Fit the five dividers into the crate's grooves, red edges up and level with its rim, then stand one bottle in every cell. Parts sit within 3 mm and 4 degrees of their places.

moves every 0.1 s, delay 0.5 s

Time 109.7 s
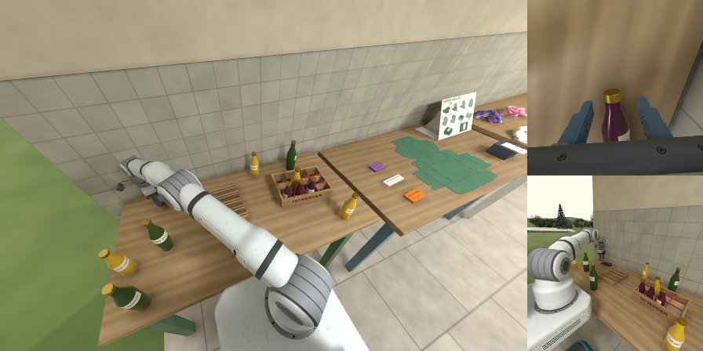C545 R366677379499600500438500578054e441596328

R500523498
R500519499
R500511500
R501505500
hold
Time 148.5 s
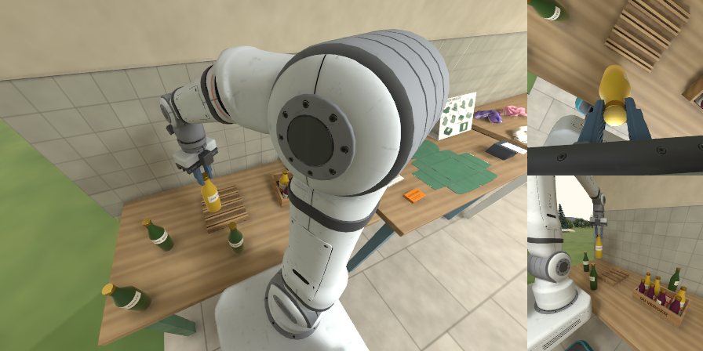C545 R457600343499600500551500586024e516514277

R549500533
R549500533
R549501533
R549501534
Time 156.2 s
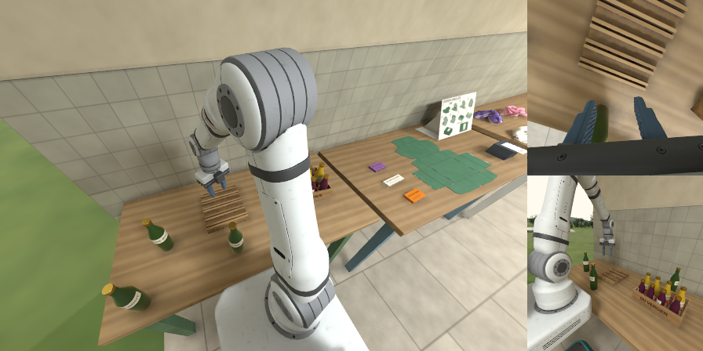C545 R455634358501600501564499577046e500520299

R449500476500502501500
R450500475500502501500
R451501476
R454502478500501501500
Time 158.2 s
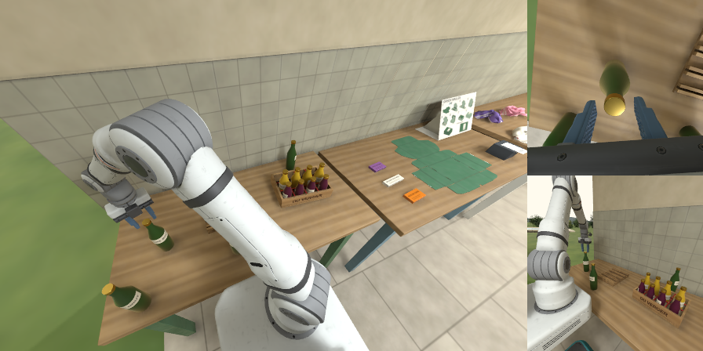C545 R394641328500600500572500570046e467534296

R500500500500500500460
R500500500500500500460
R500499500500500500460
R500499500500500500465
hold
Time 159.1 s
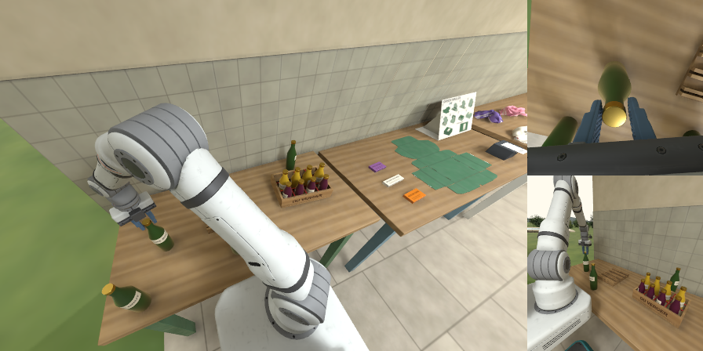C545 R394645328500600500572500570026e465536297

R517481510
R530479517
R541481525
R546483529
R548486531
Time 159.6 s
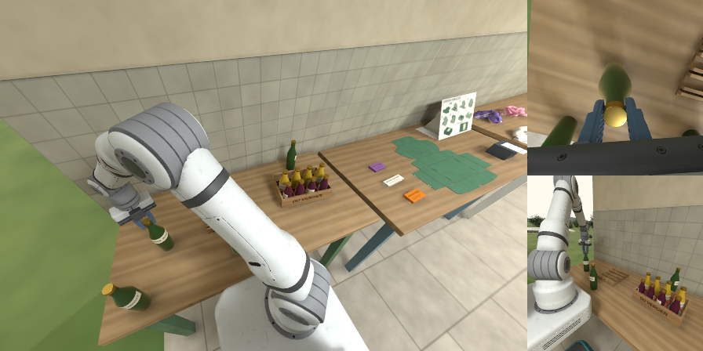C545 R395644328500600500572500570024e466535297

R549487531
R549489532
R548489533
R547490534
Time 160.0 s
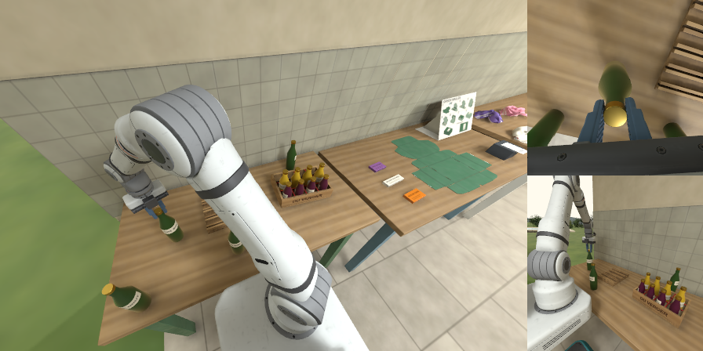C545 R407637336500600500572500570024e474530297

R547490534
R547491535
R547491536
R546491537
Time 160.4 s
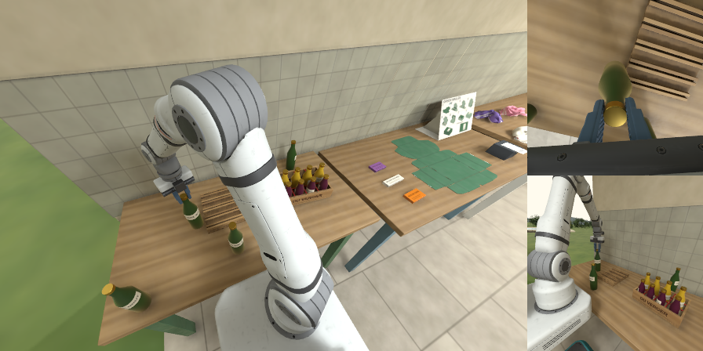C545 R428632349500600500572500570024e487525299

R545491537
R545492537
R545492538
R544492539
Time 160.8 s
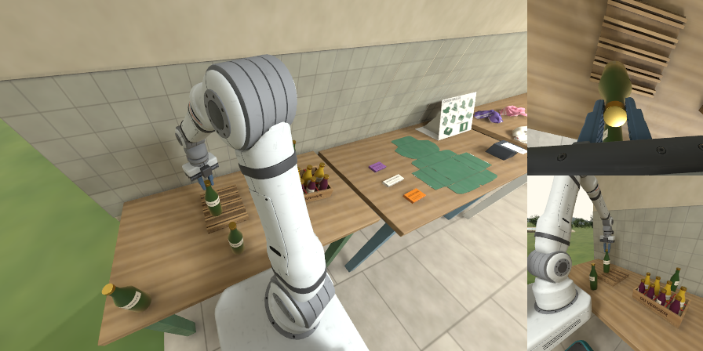C545 R447629364500600500572500570024e496523302

R544493539
R545493538
R546493537
R546494536
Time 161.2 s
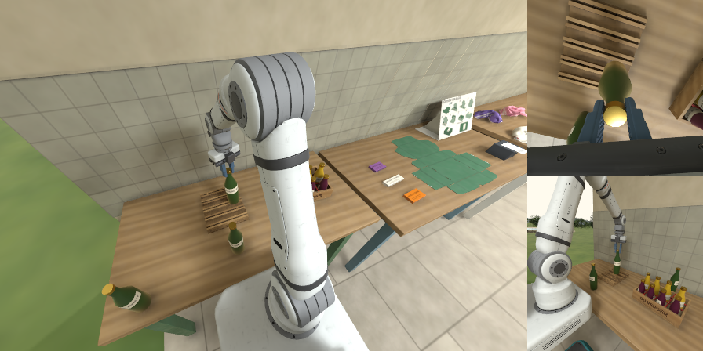C545 R466626379500600500572500570024e502523307

R546494536
R547494534
R549495533
R550495530
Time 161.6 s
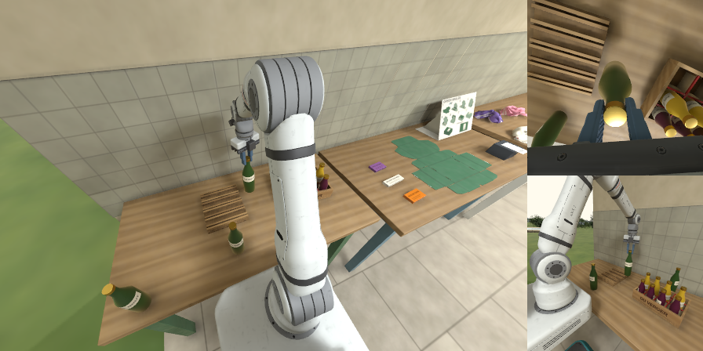C545 R482624393500600500572500570024e508525314

R551496528
R552496525
R554497522
R556497519
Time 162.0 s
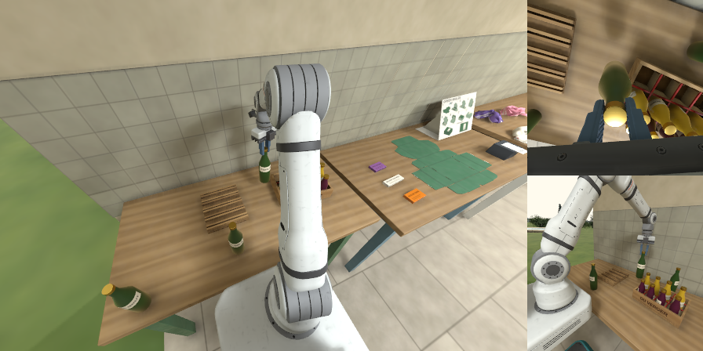C545 R504622409500600500572500570024e514529323

R556498516
R557499513
R557500511
R557501508
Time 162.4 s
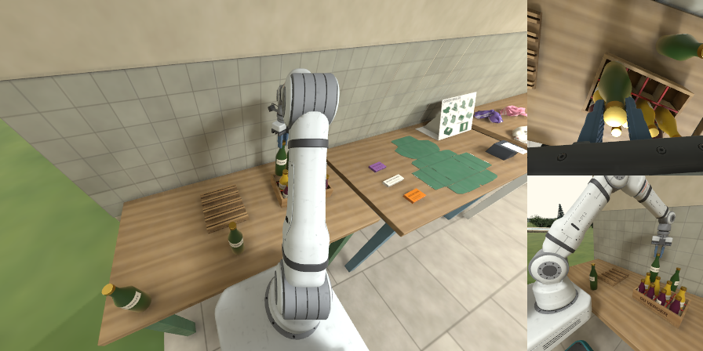C545 R522621420500600500572500570024e522534332

R553502505
R541504503
R528505501
R513503500
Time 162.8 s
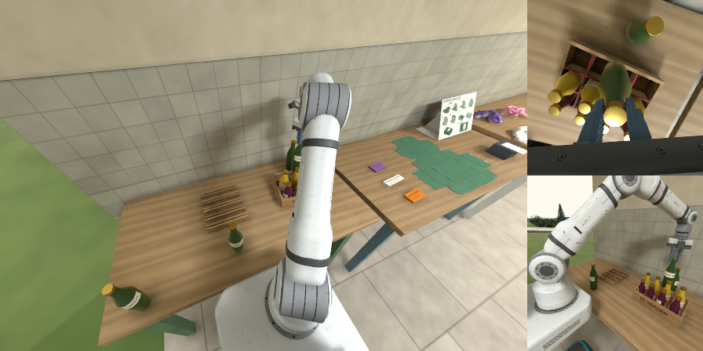C545 R548621428500600500572500570024e532540338

hold
hold
hold
hold
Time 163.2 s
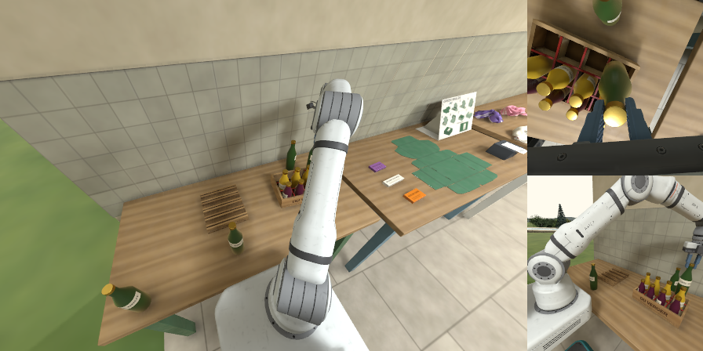C545 R568624430500600500572500570024e542546342

hold
R500497499
hold
R500497499
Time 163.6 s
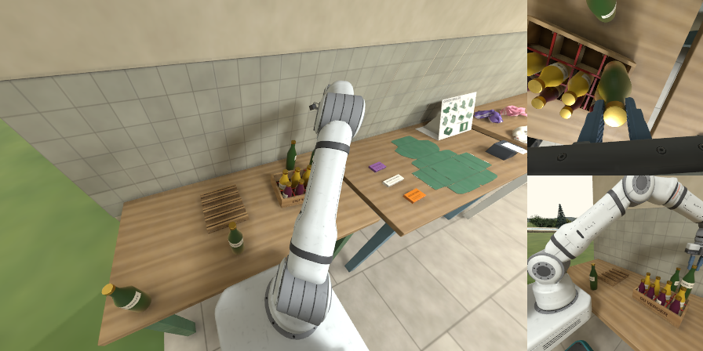C545 R570624430500600500572500570024e544547343

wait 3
R500503499
R501509498
R501515498
R501517499
R500521499
R500524499
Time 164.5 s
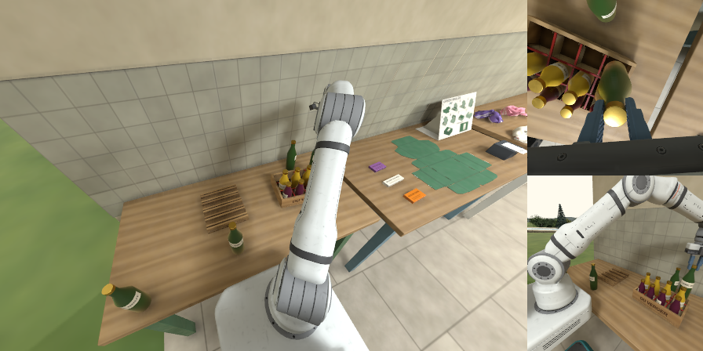C545 R570624430501600500572500570024e544547343

R499525498
R499521499
R500512499
R500505499
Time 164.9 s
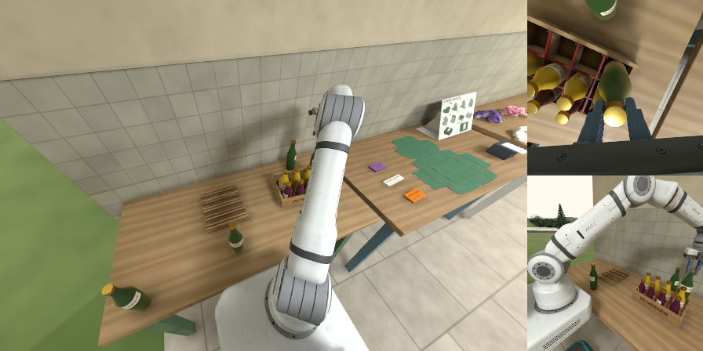C545 R571631429501600500572500570024e544548344

hold
hold
R500500500500500500522
hold
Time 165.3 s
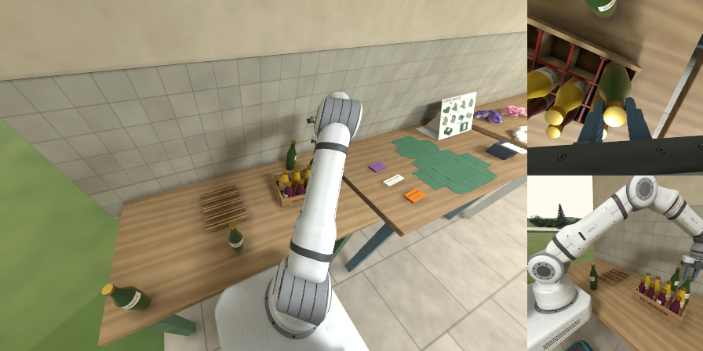C545 R570642429501600500572500570024e545551346

hold
hold
hold
hold
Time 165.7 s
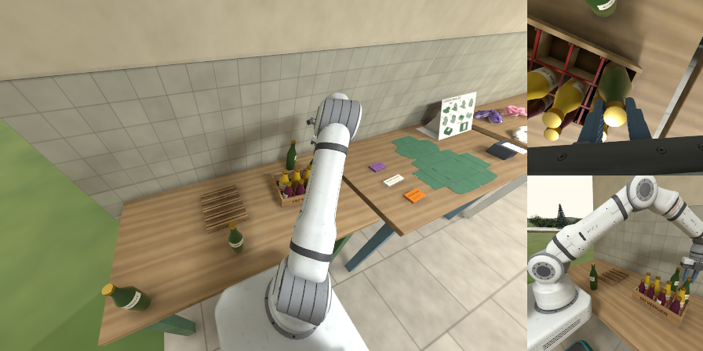C545 R571643429501600500572499570024e545551346

hold
hold
R500491500
R499483501
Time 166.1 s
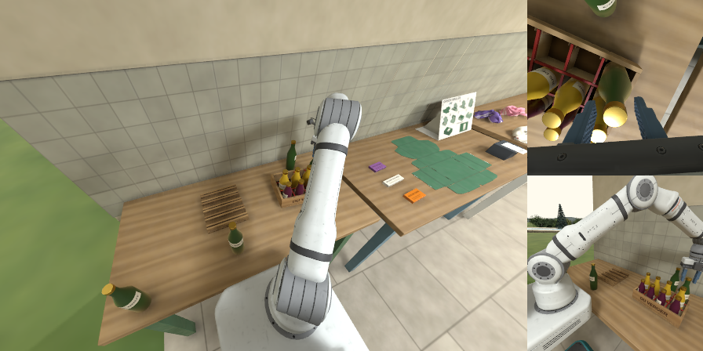C545 R571643429501600500572499570046e545552346

R495477505
R489478510
R478482521
R468487529
R462494534
R461499535
R462502535
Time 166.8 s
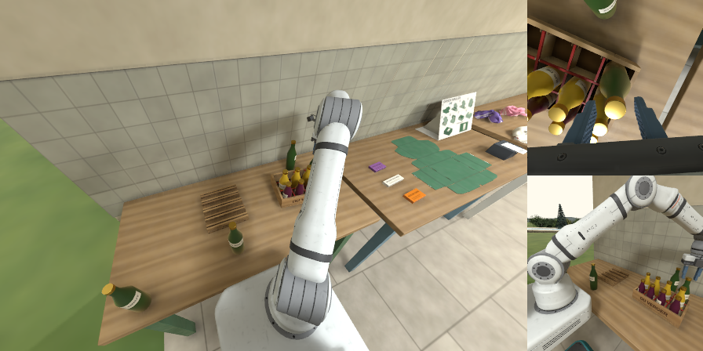C545 R570637430501600500572500570046e544550346

R465503532
R473506524
R483507516
R493504507
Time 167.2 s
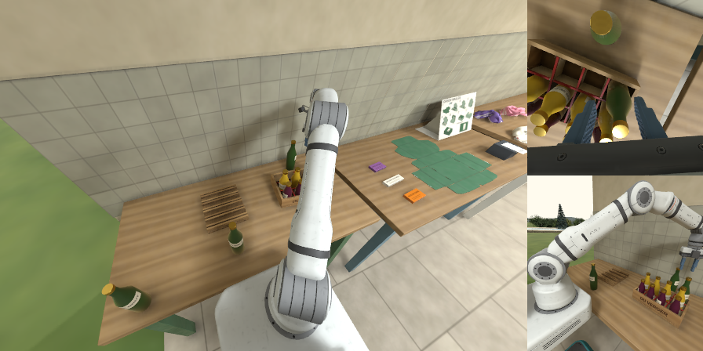C545 R558631441501600500572499570046e539556351

R498501502
hold
R500500500
R500501500
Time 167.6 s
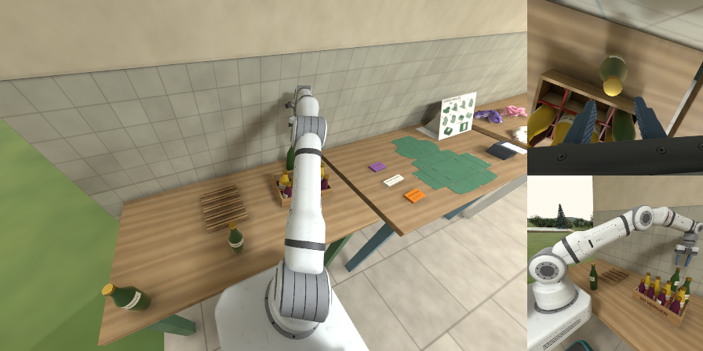C545 R544633453501600500572500570046e533571361

R500505499
R500510498
R500517499
R500522499
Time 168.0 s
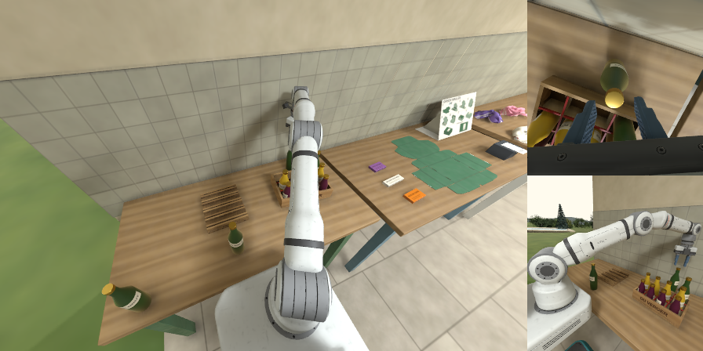C545 R542634455501600500572499570046e532574363

R499520499
R500514499
R500507500
hold
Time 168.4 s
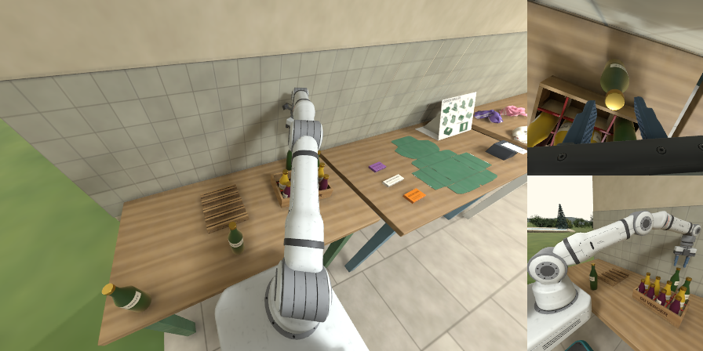C545 R542636455501600500572500570046e532574363

hold
R500499500500500501460
R500499500500500501460
R500500500500500500460
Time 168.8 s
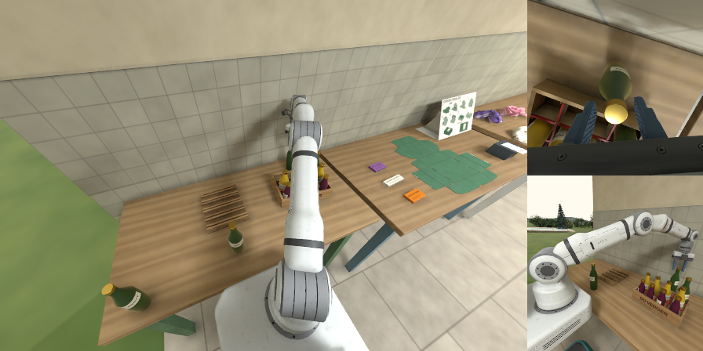C545 R542644455501600500572500570046e532574363

R500500499500500500460
R500500499500500500466
hold
hold
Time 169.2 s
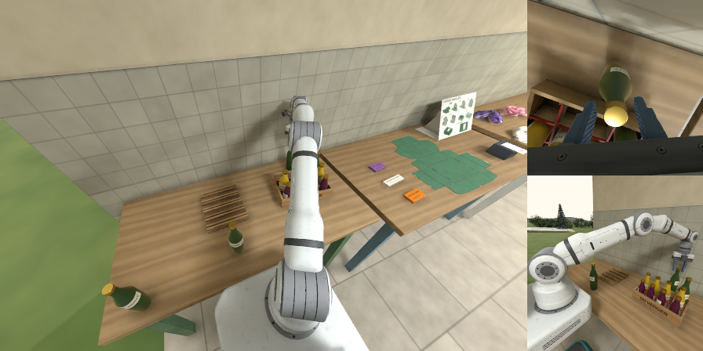C545 R542644455500600500572500570046e532575363

hold
R500492500
R501483498
R503469492
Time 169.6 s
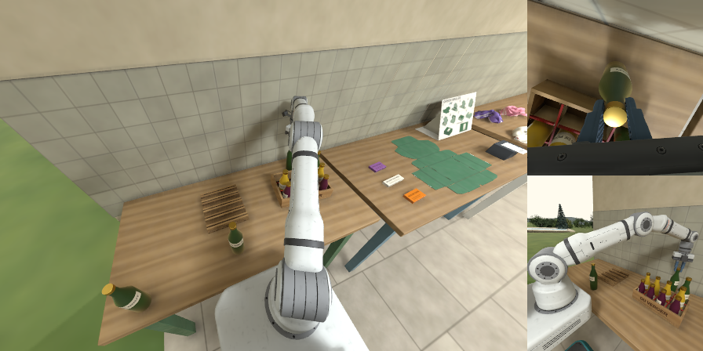C545 R542645455500600500572500570025e532575363

R506459484
R509455477
R511459471
R514468464
R517476459
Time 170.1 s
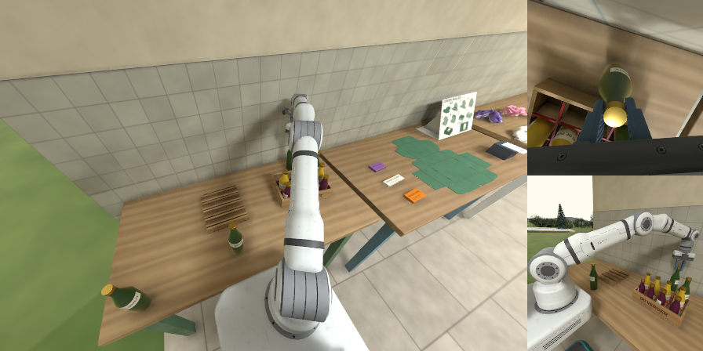C545 R542641454500600500572500570024e532574362

R517488457
R516497460
R511505470
R507506481
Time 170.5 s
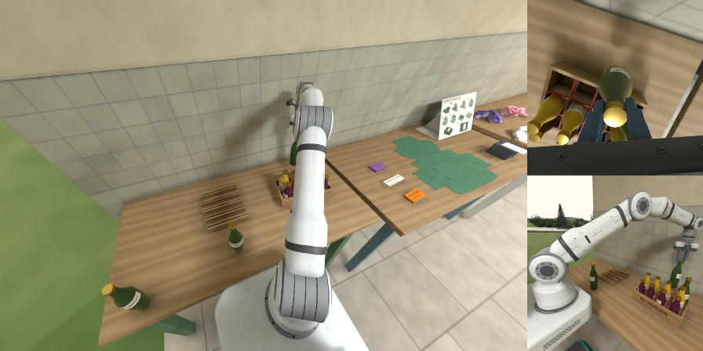C545 R546625444500600500572500570024e533559354

R503505491
hold
hold
hold
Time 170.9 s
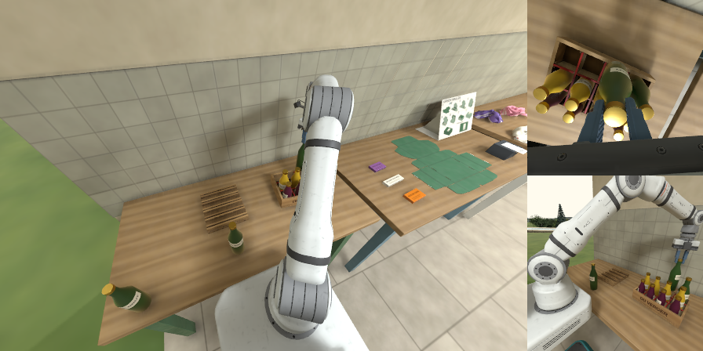C545 R552622428500600500572500570024e535543340

R499503500
R499509501
R499515501
R500517500
R500521499
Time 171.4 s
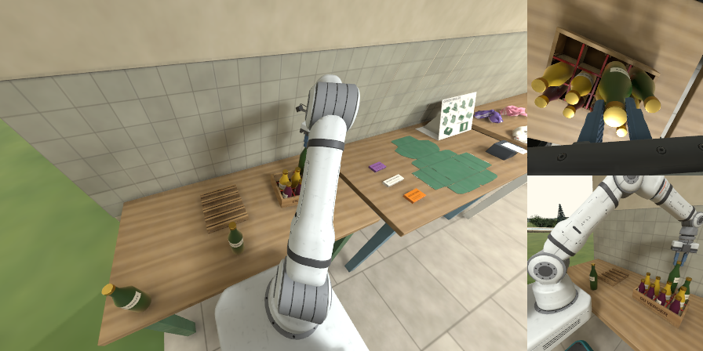C545 R554624425500600500572500570024e536540337

R500525499
R500526499
R500521499
R500512499
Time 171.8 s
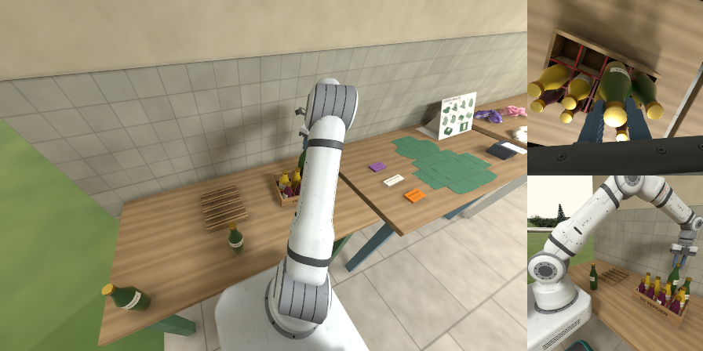C545 R553629425500600500572500570024e536541338

R500505499
hold
hold
R500500499500500500522
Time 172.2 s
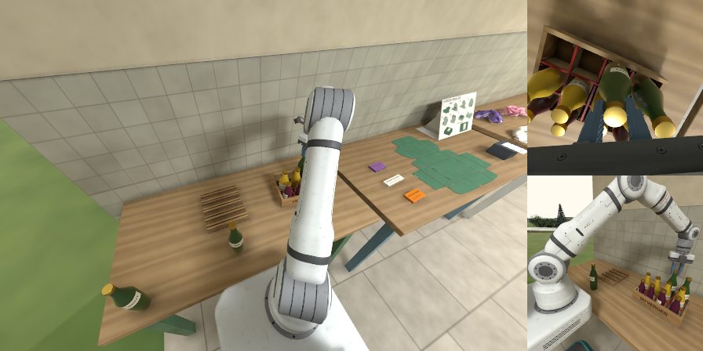C545 R554639425500600500572500570024e536544341

hold
hold
R500500500
hold
hold
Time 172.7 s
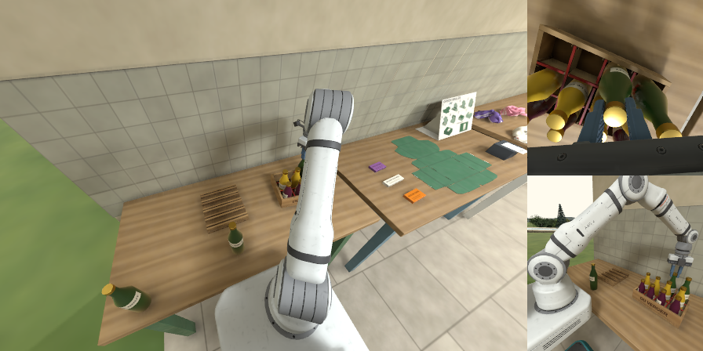C545 R554643425500600500572500570024e537545343

hold
hold
R500490500
R499480499
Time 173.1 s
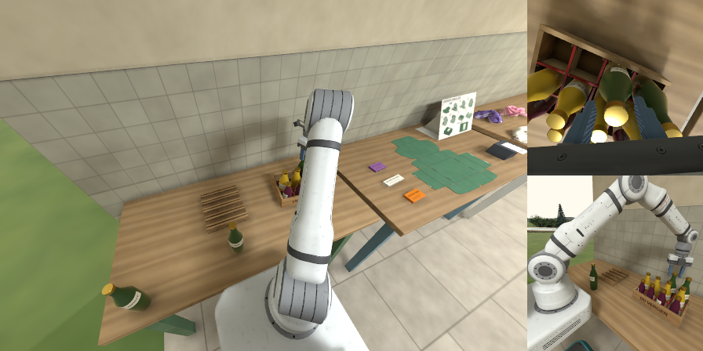C545 R554643425500600500572500570046e537545343

R494472493
R487472484
R477477472
R469484461
R465492456
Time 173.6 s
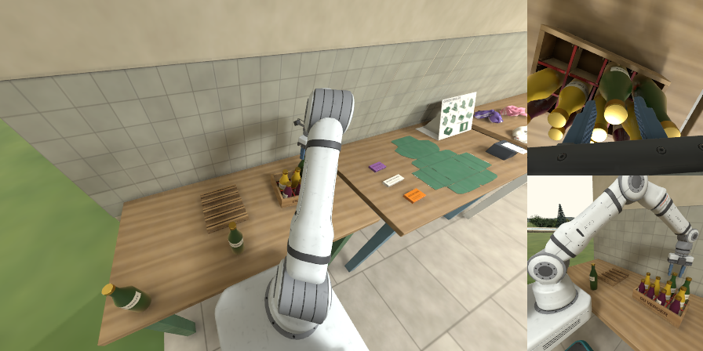C545 R554640425500600500572500570046e537545342

R464496455
R463499455
R463500454
R463501454
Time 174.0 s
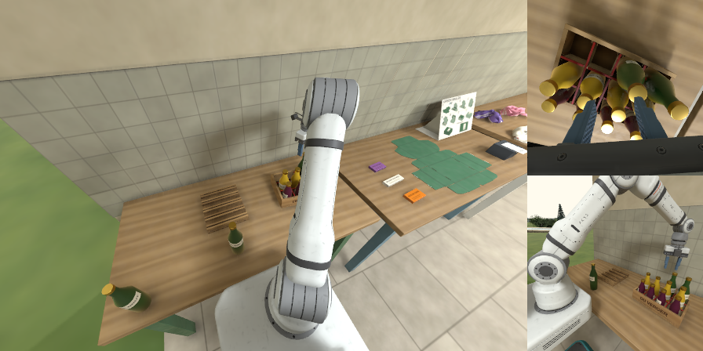C545 R547630417500600500572500570046e533537334

R464501455
R463501455
R463501455
R463501455
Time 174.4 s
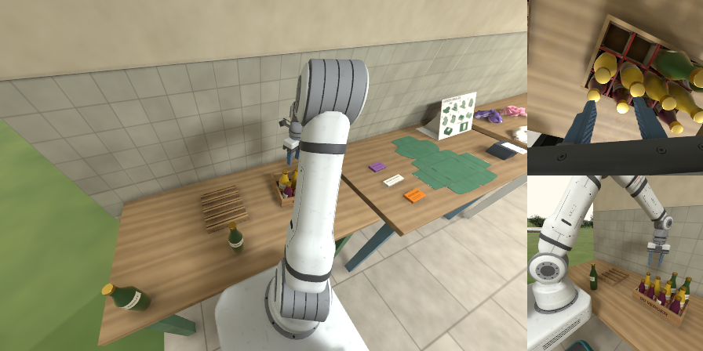C545 R532629398500600501572500570046e526526319

R464501455
R464501455
R463501455
R463501455
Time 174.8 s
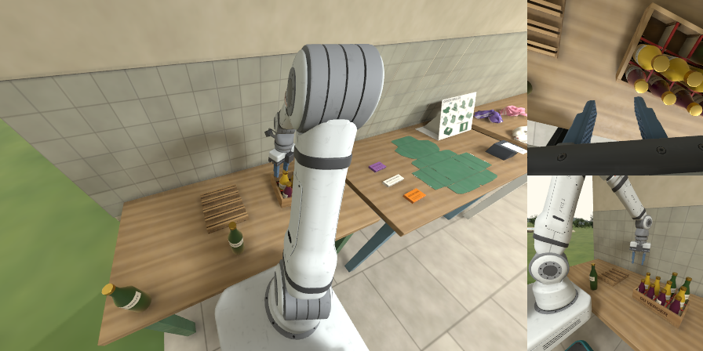C545 R517630379500600501572499570046e521520304

R463501455
R463502456
R463502456
R464503457
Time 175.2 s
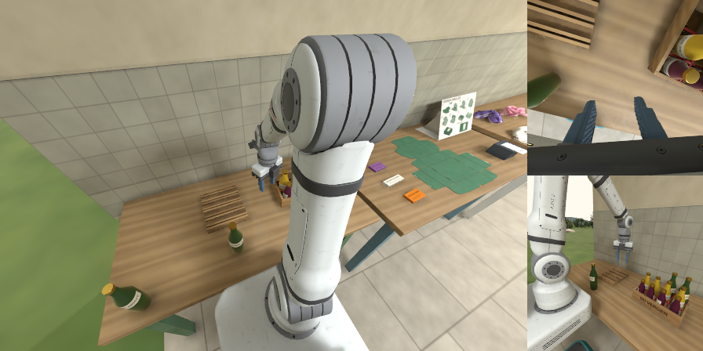C545 R502630361500600501572499570046e518516290

R466504459
R473505468
R481505479
R491504490
